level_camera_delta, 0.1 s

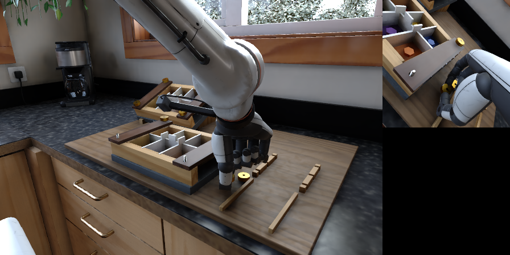R 78 305 499, 0 100 0, 35 0 94, 7, tips 24 46 153, 26 87 156, 9 62 98, -14 57 88, -30 56 78. Base. Camera 334, -1 33 94, 100 3 0

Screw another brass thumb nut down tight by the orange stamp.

R494467500500508500493t502516493i502483492m500500496r500501496l500501497 B500500500
